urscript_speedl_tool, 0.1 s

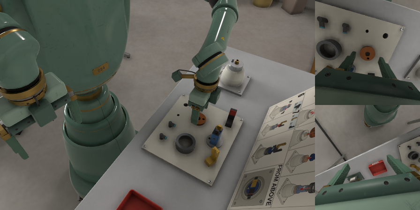R -215 409 287, 0 100 0, 70 0 71, 110. L 137 597 504, 1 100 0, 52 -1 85, 67. Base. Camera 635, 0 74 67, 100 0 0

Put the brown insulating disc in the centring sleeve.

speedl(in_tool([0.000, 0.000, 0.000, 0.00, 0.00, 0.00]), a=5) # right
rq_move(0) # right
speedl(in_tool([0.002, 0.002, 0.042, 0.03, 0.03, 0.00]), a=5) # left
rq_move(100) # left
set_base([0.000, 0.000, 0.00])
